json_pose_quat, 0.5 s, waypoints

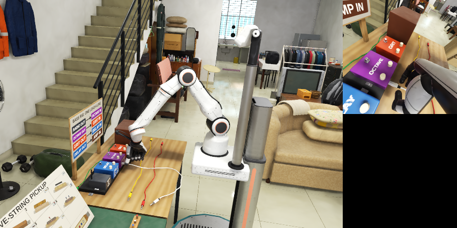R 582 83 43, 20 25 -95, -4 -97 -26, 13, tips 25 43 154, 25 91 156, 9 62 106, -14 57 93, -31 55 85. Base. Camera 131 1516 910, 13 -94 -33, -98 -16 6
{"arm": {"position": [0.582, 0.083, 0.043], "rotation": [0.128, -0.986, 0.030, -0.098], "gripper": 0.013, "thumb": [0.025, 0.043, 0.154], "index": [0.025, 0.091, 0.156], "middle": [0.009, 0.062, 0.106], "ring": [-0.014, 0.057, 0.093], "little": [-0.031, 0.055, 0.085]}, "base": [0.000, 0.000, 0.000]}

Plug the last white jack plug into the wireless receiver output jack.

{"arm": {"position": [0.526, 0.117, 0.095], "rotation": [0.116, -0.987, -0.059, -0.099], "gripper": 0.014, "thumb": [0.025, 0.042, 0.154], "middle": [0.009, 0.062, 0.105], "ring": [-0.014, 0.057, 0.094], "little": [-0.030, 0.055, 0.085]}}
